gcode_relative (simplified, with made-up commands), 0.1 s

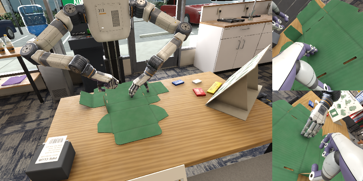R 443 -100 99, 4 11 -99, 13 98 12, 29, tips 16 16 107, 16 77 107, 6 43 74, -10 40 66, -22 39 60. L 404 87 15, 2 -3 -100, 0 100 -3, 96, tips 15 12 122, 21 -106 124, 4 -106 125, -13 -107 122, -28 -104 102. Base. Camera 1178 -124 528, -83 20 -53, 28 96 -7

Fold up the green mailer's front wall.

T1 G91 G1 X-7.1 Y-0.5 Z-0.8 A0.5 B-0.5 C-4.1 S29.0
